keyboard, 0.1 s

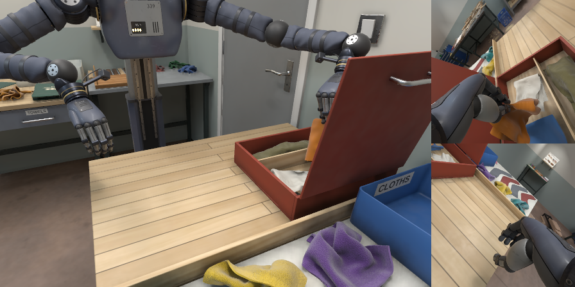R -306 346 649, 12 99 -1, 67 -8 -74, 27, tips 15 26 124, 21 68 126, 4 68 125, -12 69 122, -28 70 109. L 329 293 723, 9 99 -12, 79 1 61, 0, tips 15 -38 124, 21 -50 125, 2 -47 125, -13 -47 122, -28 -49 109. Base. Camera 1304, 0 46 89, 100 -1 0

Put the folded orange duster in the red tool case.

R> x1 L> f2
